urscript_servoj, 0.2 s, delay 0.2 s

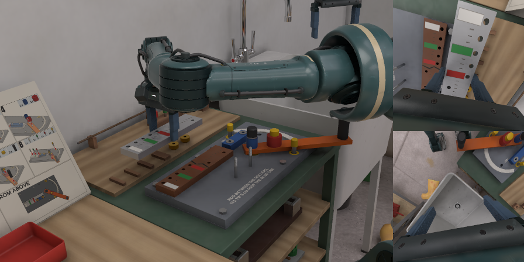R joints 115 9 -95 71 114 -97 63, 481 2 264, 0 0 -100, 0 100 0, 110. L joints 43 97 -47 100 94 -85 -48, 347 533 96, 1 0 -100, 79 61 1, 58. Torso joints 368. Base. Camera -681 700 581, 88 -21 -42, -26 -97 -5
servoj([2.0134, 0.1493, -1.6603, 1.2462, 1.9940, -1.6896, 1.1031]) # right
rq_move(0) # right
servoj([0.7566, 1.6907, -0.8147, 1.7452, 1.6444, -1.4909, -0.8311]) # left
rq_move(121) # left
set_torso([0.368])
set_base([0.000, 0.000, 0.0000])

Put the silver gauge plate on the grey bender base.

servoj([2.0147, 0.1511, -1.6596, 1.2485, 1.9941, -1.6895, 1.1038]) # right
servoj([0.8079, 1.9460, -0.9655, 2.1480, 1.7261, -1.3235, -0.6530]) # left
rq_move(144) # left
